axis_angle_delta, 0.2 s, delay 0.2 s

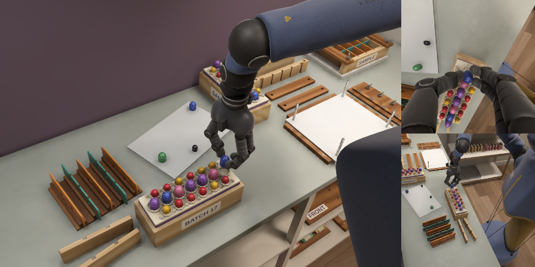R 617 15 147, 0 0 -100, -76 -65 0, 12, tips 0 -19 176, 15 13 177, -15 19 178. Camera -24 235 866, 70 -16 -69, -18 -98 4

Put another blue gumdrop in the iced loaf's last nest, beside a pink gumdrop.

position: -0.2 -0.1 -0.5; rotation: -0.12 0.99 -0.02 0.4; gripper: 0.0; thumb: 0.0 0.3 -0.1; index: 0.0 0.0 0.0; middle: 0.0 -0.6 -0.2
